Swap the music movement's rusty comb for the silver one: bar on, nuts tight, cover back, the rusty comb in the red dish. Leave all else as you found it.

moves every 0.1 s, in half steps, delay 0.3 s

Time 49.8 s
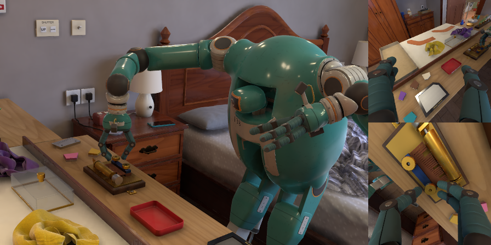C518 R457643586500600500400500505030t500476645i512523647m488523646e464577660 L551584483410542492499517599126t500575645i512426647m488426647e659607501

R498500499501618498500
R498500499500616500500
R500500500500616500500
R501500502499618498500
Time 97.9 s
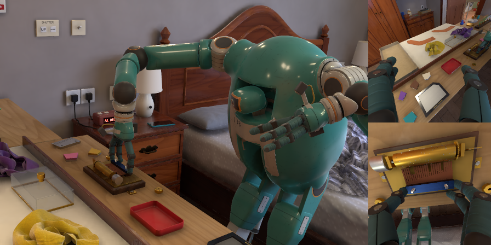C518 R463647581500600500446500584084t500446646i512554647m488542647e463575655 L551584483410542492499517599126t500575645i512426647m488426647e659608500

R464454473t500509500
R441466450t500508500m500502500
R423486438m500501500
R424508440t500510500i500486500m500499500
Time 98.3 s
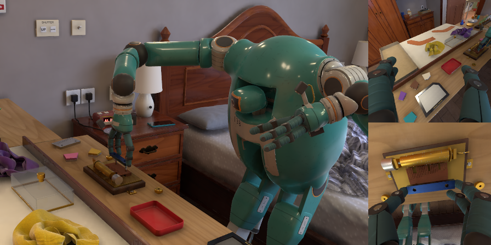C518 R461640580500600500446500584084t500448646i512555647m488543647e462570654 L551583483410542492499517599126t500575645i512426647m488426647e659607500

R432524448t500512500i500485500m500498500
R453542463t500516500i500481500m500494500
R473552478t500516499
R487554489t500515499i500483500
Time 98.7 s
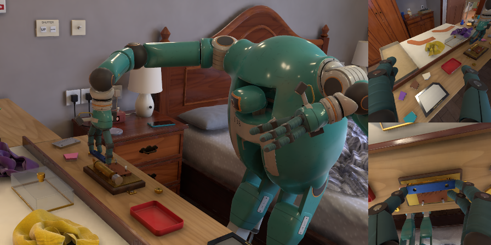C518 R446636568501600500446500584085t500448646i512555646m488544647e463571640 L551584483410542492499517599126t500575645i512426647m488426647e659607500

R492548494t500511500i500484501m500500499
R495542497t500507500i500486501m500503500
R498534499t500505500i500487501m500505500
R499528498t500504500i500488501m500506500
